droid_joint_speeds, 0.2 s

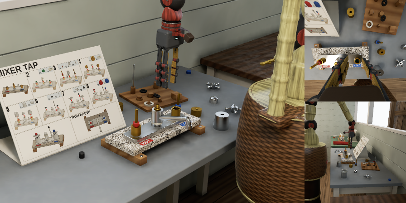R joints -25 2 38 106 1 33 13, 435 195 186, -1 1 -100, 19 -98 -1, 47. Torso joints 294. Base. Camera -808 1242 810, 72 -57 -40, -60 -80 4

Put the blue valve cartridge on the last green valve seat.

[0.48, 0.08, -0.03, -0.10, 0.00, 0.04, -0.48, 0.64, 0.000, 0.000, 0.000, 0.00]
